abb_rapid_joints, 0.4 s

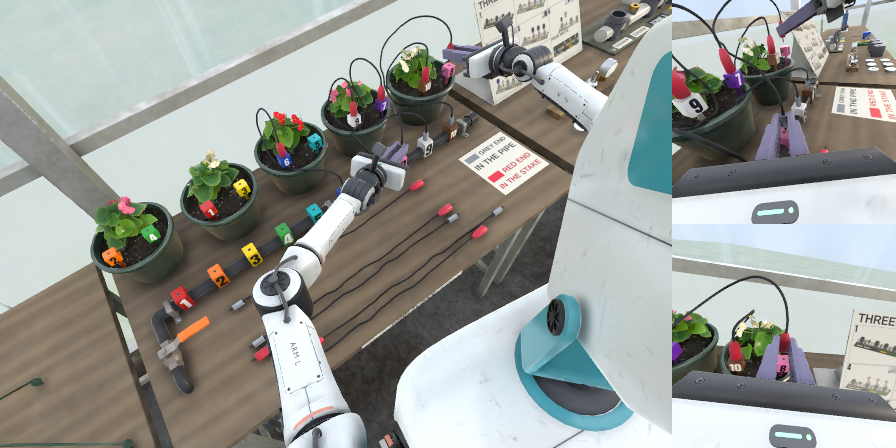R joints 71 43 -59 51 -108 25 -4, 822 -415 213, 94 9 -34, 10 -100 0, 17. L joints 72 3 -92 54 -110 8 7, 680 -181 96, 57 -75 -35, -80 -61 0, 13. Torso joints 378. Base. Camera 72 192 813, 54 -14 -83, -41 -90 -12
T_ROB_R: MoveAbsJ [71.3,42.7,-59.5,51.0,-107.8,24.5,-4.3], vmax, fine, tool0;
T_ROB_R: g_MoveTo 17.0;
T_ROB_L: MoveAbsJ [71.9,2.6,-91.7,54.5,-110.1,8.0,6.7], vmax, fine, tool0;
T_ROB_L: g_MoveTo 13.3;
Set_torso [377.6];
Set_base [0.0,0.0,0.0];

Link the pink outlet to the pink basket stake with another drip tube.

T_ROB_R: MoveAbsJ [71.0,42.8,-61.7,49.8,-105.8,22.2,-4.9], vmax, fine, tool0;
T_ROB_R: g_MoveTo 0.0;
T_ROB_L: MoveAbsJ [74.3,1.2,-99.5,51.1,-83.3,2.8,-13.5], vmax, fine, tool0;
T_ROB_L: g_MoveTo 0.2;
